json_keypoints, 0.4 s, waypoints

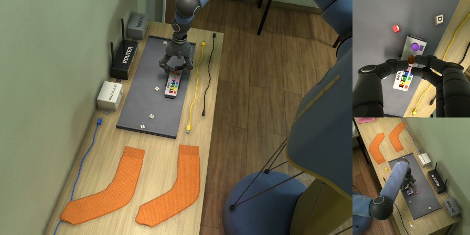R 720 -88 51, 0 -1 -100, -86 -51 0, 7, tips 0 -17 158, 15 16 161, -15 10 159. Camera 315 925 1098, 22 -58 -79, -89 -44 8
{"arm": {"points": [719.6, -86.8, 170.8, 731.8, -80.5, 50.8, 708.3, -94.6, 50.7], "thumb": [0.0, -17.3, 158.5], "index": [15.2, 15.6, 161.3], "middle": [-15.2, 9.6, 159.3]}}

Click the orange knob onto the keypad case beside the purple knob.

{"arm": {"points": [719.6, -87.4, 161.0, 728.7, -82.9, 41.0, 711.6, -93.2, 41.0], "thumb": [0.0, -14.5, 157.0], "index": [15.2, 11.0, 159.3], "middle": [-15.2, 10.0, 159.3]}}
